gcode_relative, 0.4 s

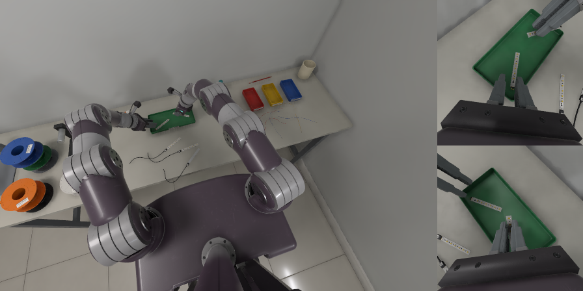R 641 31 58, 25 46 -85, 88 -48 0, 11. L 613 179 52, 30 -50 -81, -85 -52 0, 23. Camera 4 -17 850, 42 -13 -90, -29 -96 0

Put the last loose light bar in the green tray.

T1 G91 G1 X-3.1 Y1.1 Z-16.6 A0.2 B0.0 C-0.2 S0.0
